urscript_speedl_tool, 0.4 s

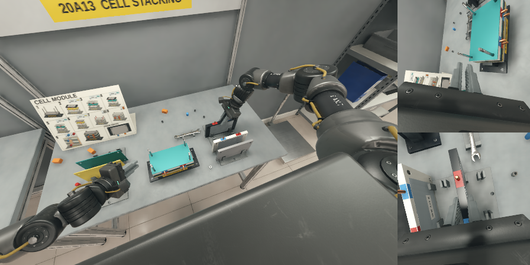R 134 637 538, -40 91 -14, -34 0 94, 16. L -256 539 232, 29 53 80, 9 81 -57, 9. Base. Camera 1601, 0 81 59, 100 0 0

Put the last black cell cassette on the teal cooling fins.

speedl(in_tool([0.031, 0.001, -0.063, 0.00, 0.00, 0.00]), a=5) # right
rq_move(254) # right
speedl(in_tool([-0.074, -0.061, -0.039, -0.48, 0.06, -0.23]), a=5) # left
rq_move(142) # left
set_base([0.000, 0.000, 0.000])
